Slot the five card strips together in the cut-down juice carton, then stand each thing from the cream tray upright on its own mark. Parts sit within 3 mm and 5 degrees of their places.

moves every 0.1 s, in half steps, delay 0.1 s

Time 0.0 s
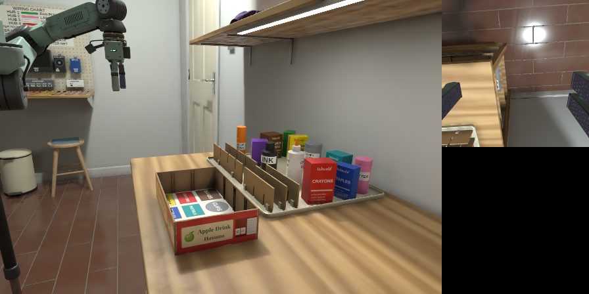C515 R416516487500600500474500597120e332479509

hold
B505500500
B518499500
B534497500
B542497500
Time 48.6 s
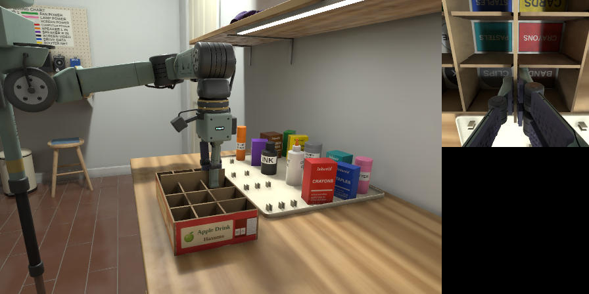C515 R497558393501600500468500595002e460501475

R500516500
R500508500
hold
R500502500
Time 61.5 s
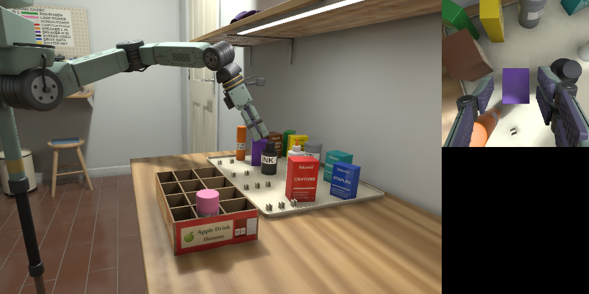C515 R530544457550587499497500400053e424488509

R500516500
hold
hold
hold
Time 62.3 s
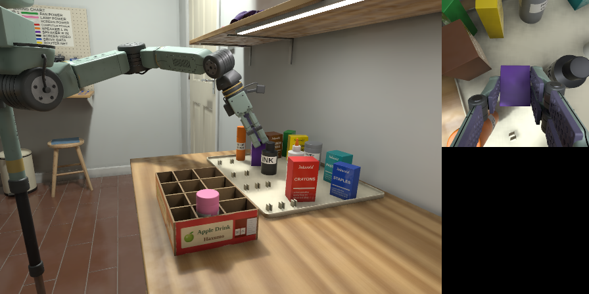C515 R530548457550587499498500400035e425490509

R500476500
R499450499
R498426494
R497416487
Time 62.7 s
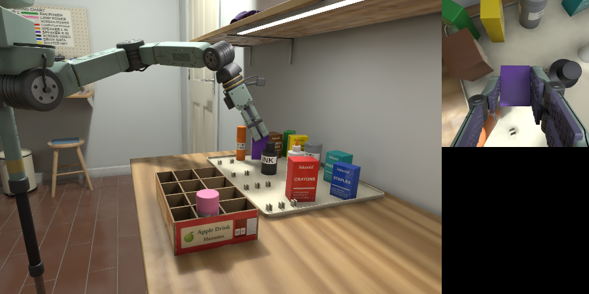C515 R530539456550587499498500400035e424485508

R496414474500498500500e507474486
R491420460500496500500e517486483
R485438438500492500500e531496478
R481456421500490500500e540496470
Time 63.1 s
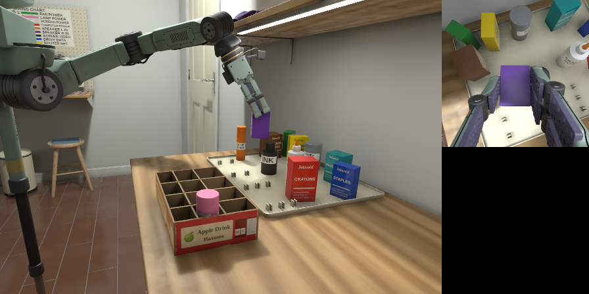C515 R528523450550587500500500400035e426481505

R477482405500490500500e545494463
R475502399500490500500e555510459
R475512399500490500500e555510457
R476514398500490500500
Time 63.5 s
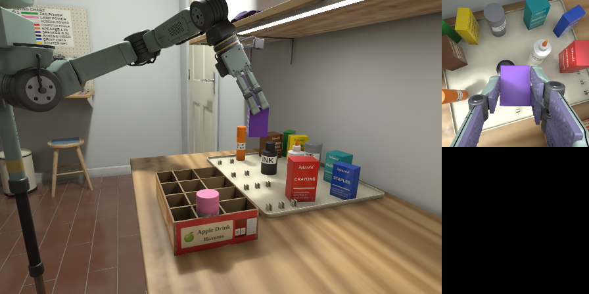C515 R522520427550587504509500400035e438482496

R475514396500490500500e558502438
R475514396500488500500e564516433
R475516396499488501500e558510427
R474516398500490500500
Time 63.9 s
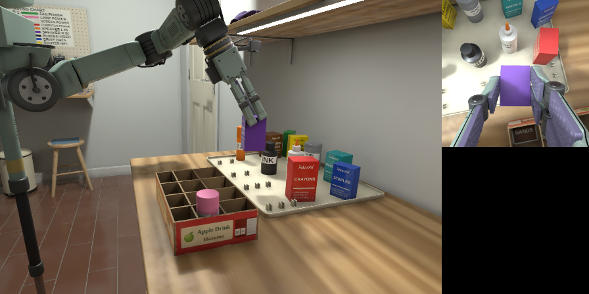C515 R517524404549587509517500401035e451483481

R474514398500490500500
R474514398500490500500
R474514398500490500500
R475514399500490500500
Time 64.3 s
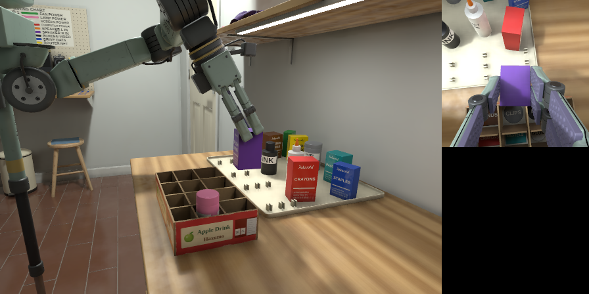C515 R512527382548587513525501403035e460480462

R475514396499490501500
R477516405499490501500
R482520431500492500500
R488524457
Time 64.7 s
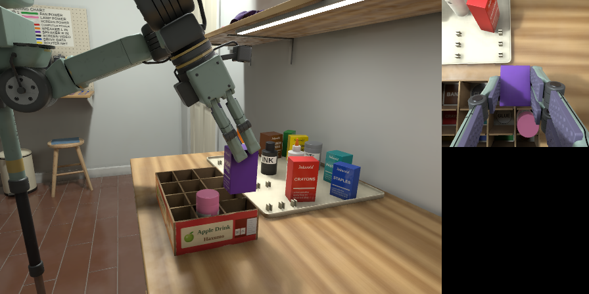C515 R507531363546587517532501405035e464481442

R495516483
R499506496
hold
hold
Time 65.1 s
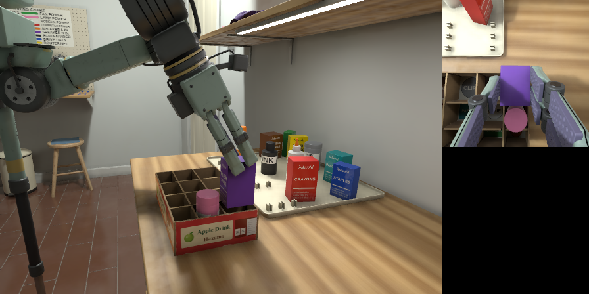C515 R506533360547587517532501405035e465482440

R500510500
R501522499
R501534499
R500542500
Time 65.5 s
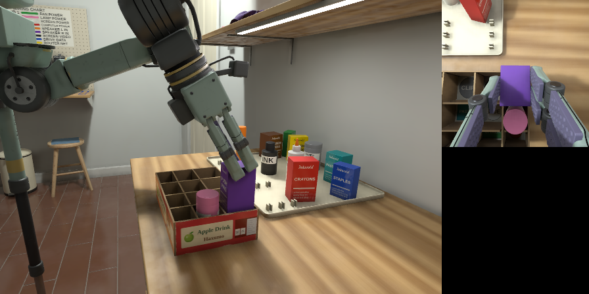C515 R507537360547587517532501405035e465484440

R499548501
R499550499
R500540500
R500522500
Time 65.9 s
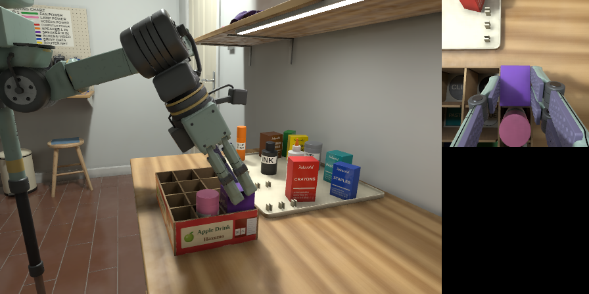C515 R506546360547587517532501405035e466488440

R500510500
R500502500
hold
hold
R500502500500498500510
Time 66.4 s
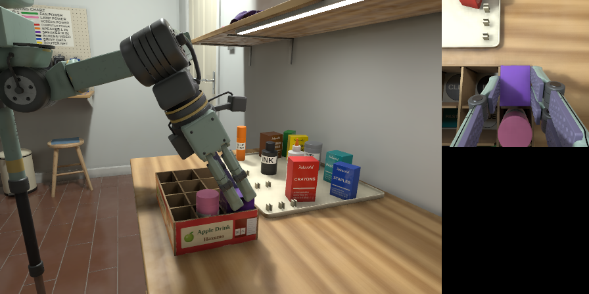C515 R506548360547587517532501405035e467489440

R500502500500498500507
hold
hold
R500486500
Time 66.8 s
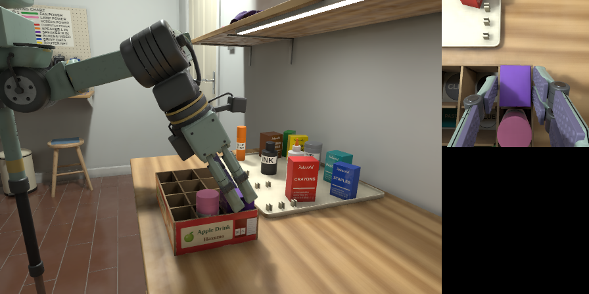C515 R506548360547587517533501406042e467489439

R500462500
R503446513
R512448538
R522462564500498497504
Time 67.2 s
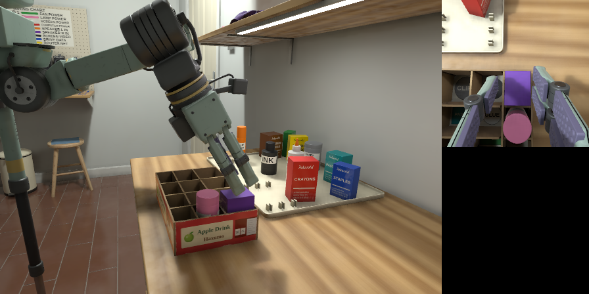C515 R507539364547587517533501406043e465484443

R529482587502496496500
R531496601502496496505
R535500608502496496500e479508591
R535502608502496496500e473506588
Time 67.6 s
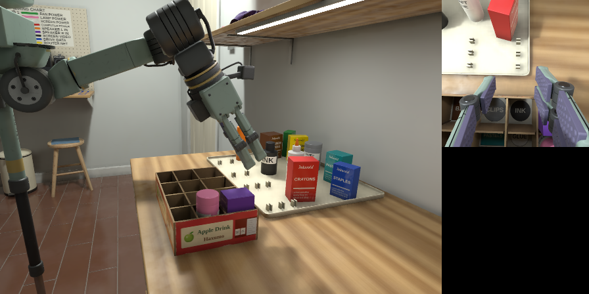C515 R513536382549585519535500406049e462482455

R533502607502496496500e468502582
R535500608503496495504e464502580
R532502605502498496500
R533502607502496496503
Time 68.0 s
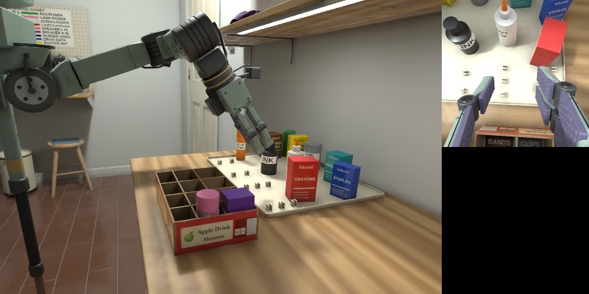C515 R521537408552583521538500407053e453484478

R535502608503496495500
R535502606503496495500
R533502607502496496500
R535502608502496496505
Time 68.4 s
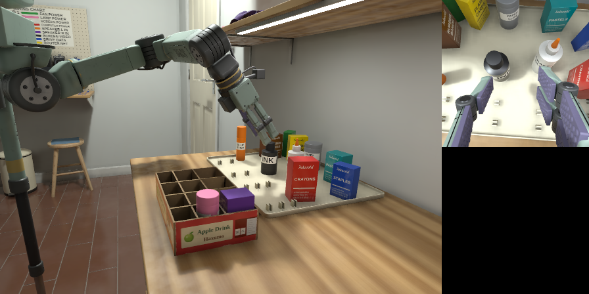C515 R528537431554581523540500408055e444486491

R533502607502496496500
R533500607503496495504
R535500608503496495500
R533502610502496496500
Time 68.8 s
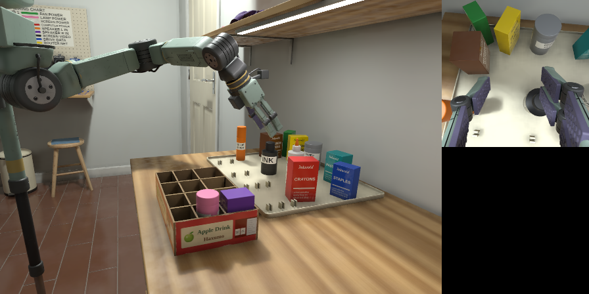C515 R535537451555579526542500409062e438488498

R532502605502496496500
R529504590503498495503
R521510569502498496500
R513512542
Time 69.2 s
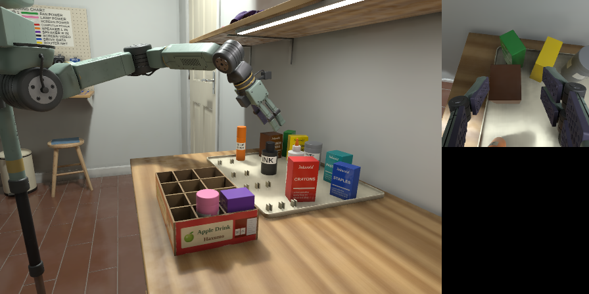C515 R541538472557577528544500410065e432491505

R506506519
R500500503501500499500
R499500499
hold
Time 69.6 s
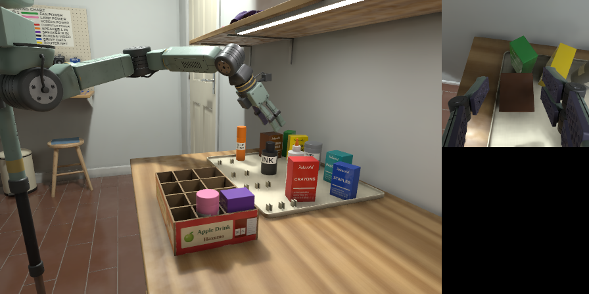C515 R542539476557577529545500411065e430492506

R500510497
R499528496
R499538496
R499538499
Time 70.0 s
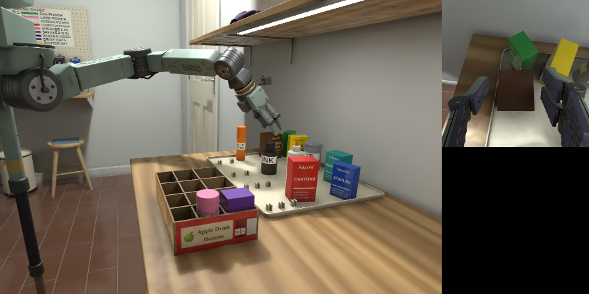C515 R542544476557577529545500411065e431495507

R499524499500500500473
R500512500
R500504500
hold
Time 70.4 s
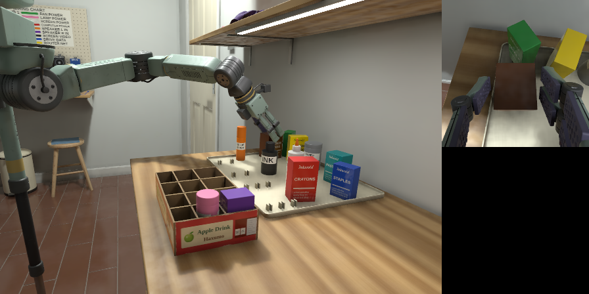C515 R542548476557577529545500411054e431496507

hold
hold
hold
hold
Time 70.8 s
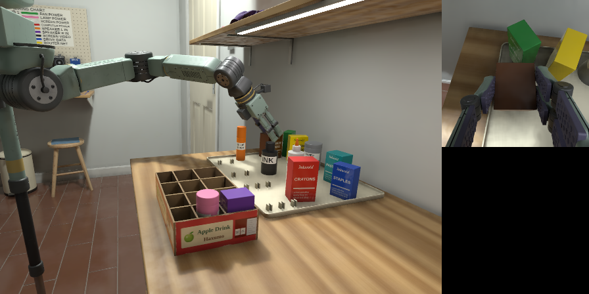C515 R542548475558577529545500411047e431496507

R499476499
R496450496500502500500
R490428485500510500500
R483422472500518500500
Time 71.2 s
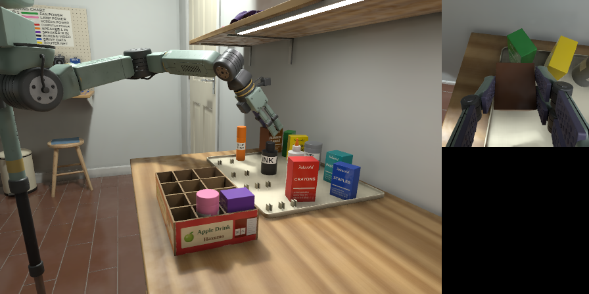C515 R541538474558577527542500409047e429492507

R475428460500526500500
R470442451500532500500
R468458448500536500500
R465468445500538500500
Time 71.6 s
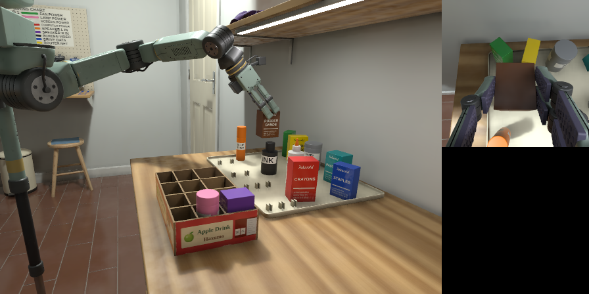C515 R535525464563576513520500402047e423487509

R465476445500536500500
R465482445500536500500
R465488445500536500500
R465490445499536501500
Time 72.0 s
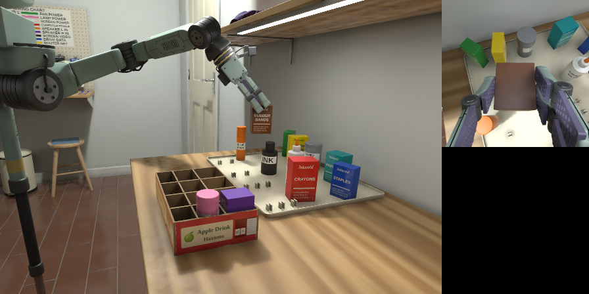C515 R527521452565576496493501400047e419488512

R465492445499536501500
R465492445500536500500
R465492445500538500500
R464492444499538501500
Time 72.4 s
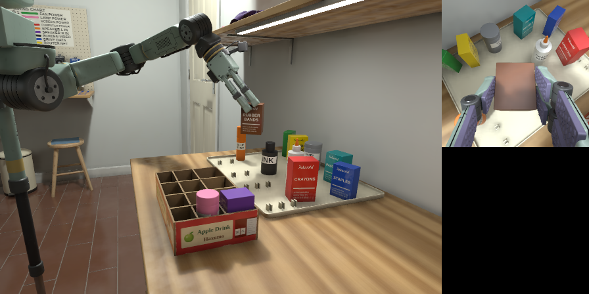C515 R520519442562576481470501405047e418491513

R466496447499536501500
R465496445500536500500
R465496445500536500500
R464496447500536500500
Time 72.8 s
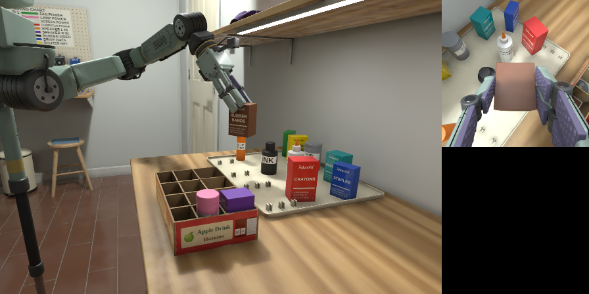C515 R512518428553577463442501418047e419496514

R464500447499536501500
R462502445499536501500
R464506447500536500500
R464508447500536500500
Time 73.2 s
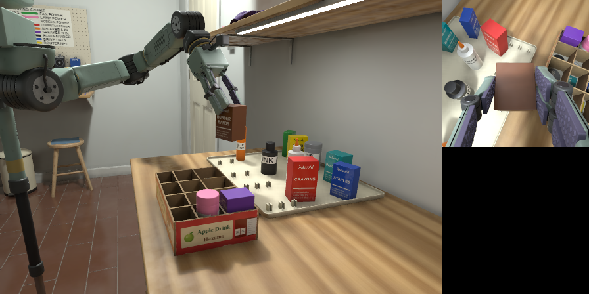C515 R504519417541577451423500437047e423501512

R465514445500536500500
R465520448500536500500
R466536450500534500500
R470550457500528500500
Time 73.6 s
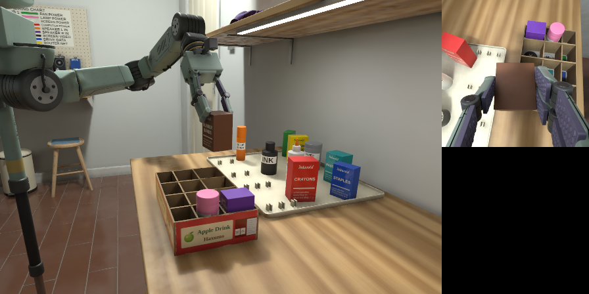C515 R497522407528577442410501457047e428505510

R480552472499518501500
R491544490499508501500
R499526499
hold
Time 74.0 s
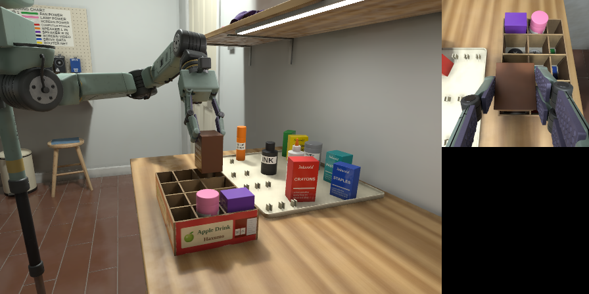C515 R493532402521577439406500467047e430512509

hold
hold
R500508503
R501520504
R500532503
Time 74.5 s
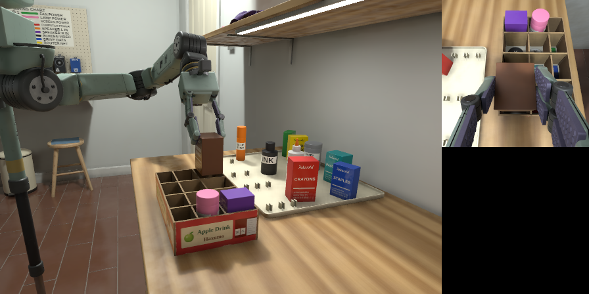C515 R494533402521577439406500467047e430513509

R500542500
R500550500
R500552500
R500540500
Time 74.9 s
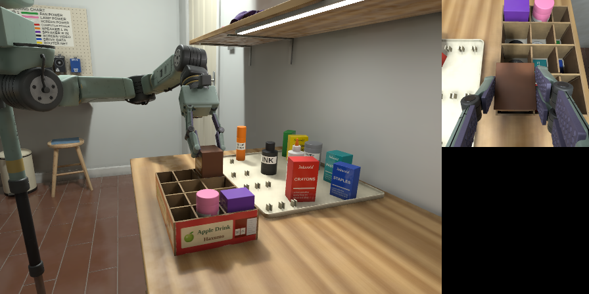C515 R494543402521576439406500467047e428520510

R499524501
R499510501
hold
hold
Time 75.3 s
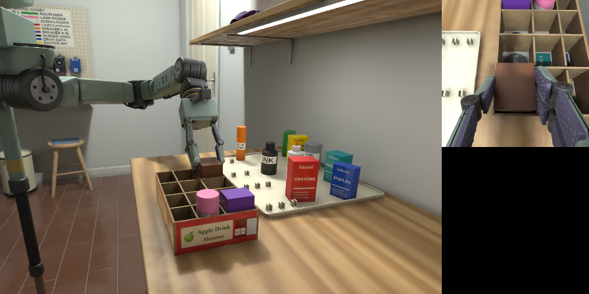C515 R493548402521576439406500467047e428521510

R501502501500500500510
R501502501500500500508
hold
hold
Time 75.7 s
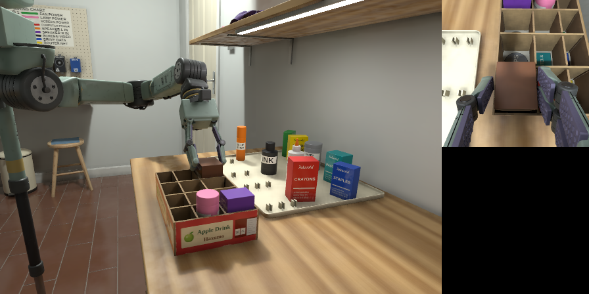C515 R494548402521576439406500467055e428521510

R500486500
R500464500
R501448501
R507446507
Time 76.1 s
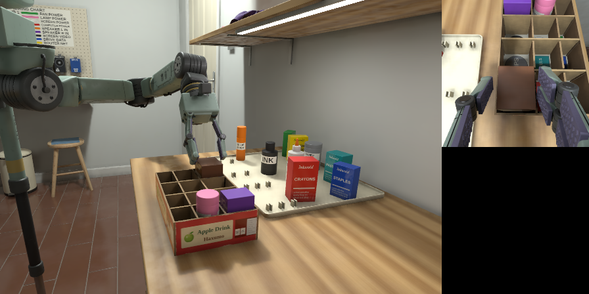C515 R494543402521576439406500467055e428520510

R523462525500494500500
R545482554500486500500
R561496575500482500500
R569500583500480500500
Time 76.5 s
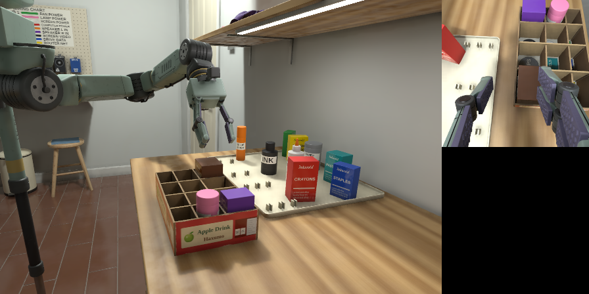C515 R502536413526576441409500459055e426515512

R569502583500480500500
R571504586500480500500
R571504586501480499503
R573502588501478499503
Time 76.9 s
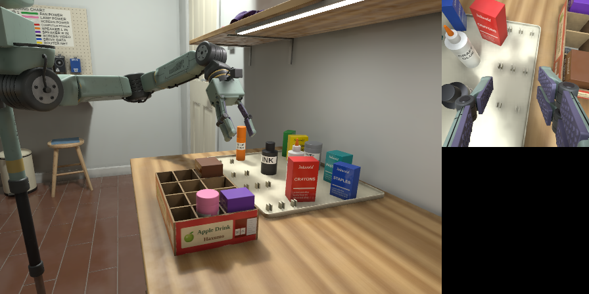C515 R515537429533576445415500448055e424516513

R569502583500478500500
R570502585500478500500
R570504585501478499500
R570502585501480499500
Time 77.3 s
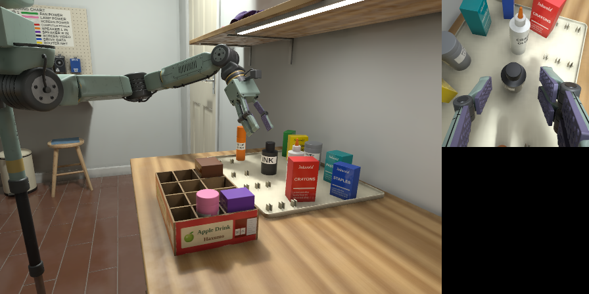C515 R531537448541576451424499435058e425515512

R570502585501480499500
R571502586501478499500
R571502586501478499500
R570502585501478499500
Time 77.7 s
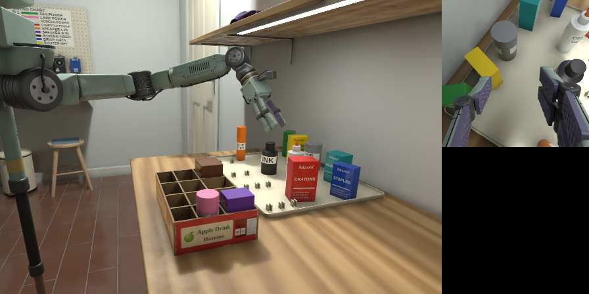C515 R547538469549577458436499424058e431513509

R563502578501480499500
R550502560501484499500
R533500537501490499500
R516500515
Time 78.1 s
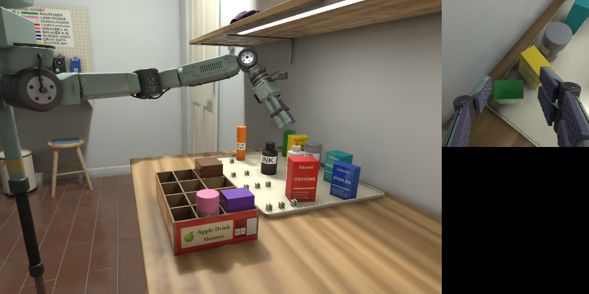C515 R558538482553577464444499417058e438511504

R504500502501498499500
hold
hold
R500500500
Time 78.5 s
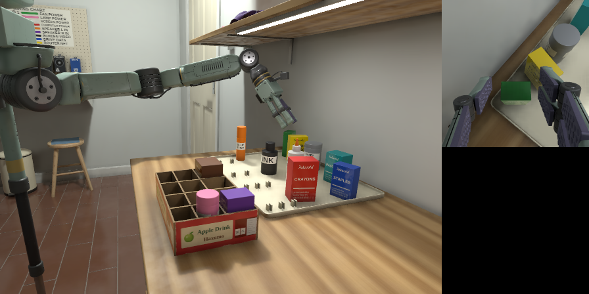C515 R559538482554577465445500416058e438511504

R500502500
R500520500
R499538499500498500500
R500542500
R500532500500500500475
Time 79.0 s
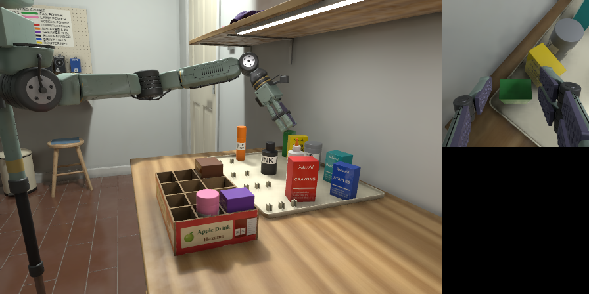C515 R559543482554577466446500416058e437514504

R500520500
R500508500
R500502500
hold
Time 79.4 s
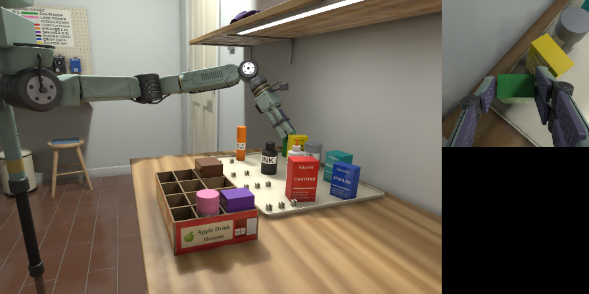C515 R559547482554577465446500416044e437516504

hold
R490484495
R477466486
R449458470
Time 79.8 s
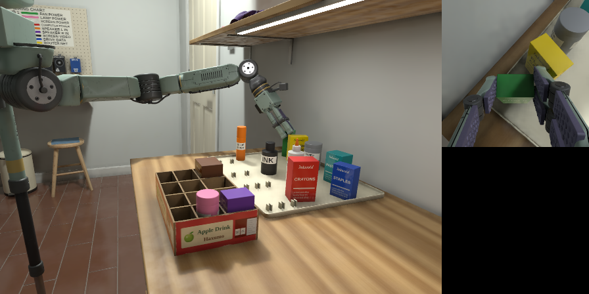C515 R557545482554577466446500416043e435514506

R425464454499500501500
R414472445498500504500
R414474440498498504500e447492531
R421476431499494501500
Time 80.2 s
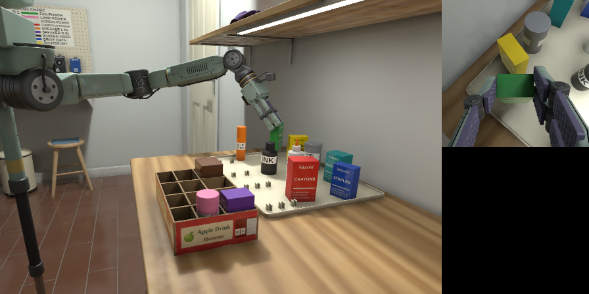C515 R544538473554577466447500415043e425512513

R427476420499488501500
R437476414499484501500
R442476407500480503500
R449476406499478501500
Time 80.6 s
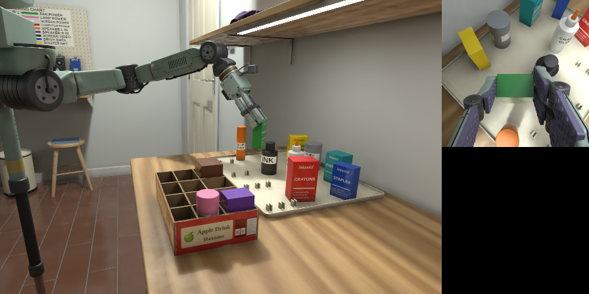C515 R528533457556577471454500411043e416507517

R451476405500478500500
R451476405500478500500
R449476403500476500500
R452478406500476500500
